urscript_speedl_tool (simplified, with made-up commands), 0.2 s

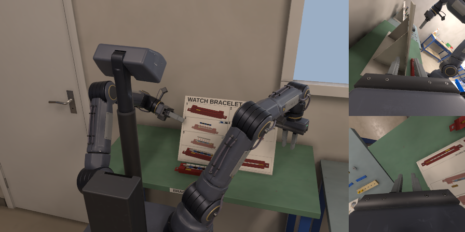R 422 706 1072, 0 100 0, -76 0 66, 23. L 15 720 1324, 85 30 -43, -24 -50 -83, 38. Base. Camera 887, -2 47 88, 100 3 0

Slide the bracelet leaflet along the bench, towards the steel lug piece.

right: speedl(in_tool([-0.001, -0.001, 0.001, 0.00, 0.00, 0.00]), a=5)
right: rq_move(202)
left: speedl(in_tool([0.001, 0.001, 0.080, 0.00, 0.00, 0.00]), a=5)
left: rq_move(166)
set_base([0.000, 0.000, 0.00])
